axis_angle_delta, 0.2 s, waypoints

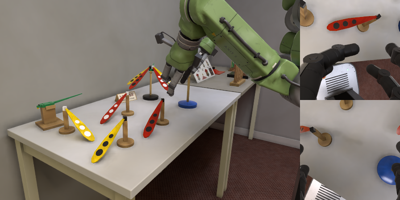R 405 -191 1018, 53 32 -79, 38 -92 -12, 126, tips 18 -74 147, 18 74 147, -18 74 147, -18 -74 147. L 348 154 1019, 40 -43 -81, -18 -90 39, 37, tips 18 58 146, 18 5 141, -18 -34 147, -18 34 147. Base. Camera 109 778 1162, 43 -86 -29, -89 -45 1

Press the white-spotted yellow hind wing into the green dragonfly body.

right position: -0.1 0.1 0.1; rotation: -0.98 -0.09 -0.18 0.1
left position: 0.0 0.1 0.0; rotation: -0.99 -0.01 0.13 0.1; gripper: 2.8; thumb: 0.0 0.0 0.0; index: 0.0 0.9 -0.7; middle: 0.0 0.0 0.0; ring: 0.0 0.0 0.0
base: 0.4 2.0 -5.4
